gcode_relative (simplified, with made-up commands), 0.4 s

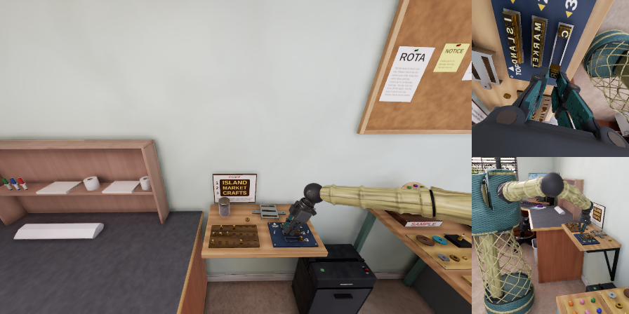R 612 -428 84, 8 35 -93, -94 33 4, 17. Base. Camera 138 -27 730, 88 -24 -41, -26 -96 0

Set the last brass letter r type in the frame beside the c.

G91 G1 X-12.9 Y-30.0 Z-22.3 A0.6 B-1.5 C3.3 S8.8
